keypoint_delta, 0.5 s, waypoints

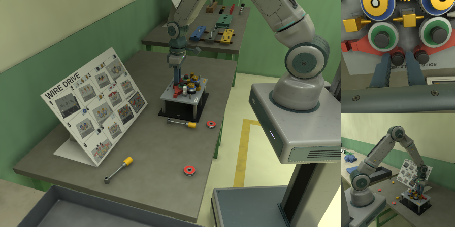R 25 555 1047, 0 100 0, -30 0 -95, 22. Base. Camera 677, -1 58 81, 100 1 0

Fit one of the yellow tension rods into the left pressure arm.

R465453446508500496494500502 B500500500
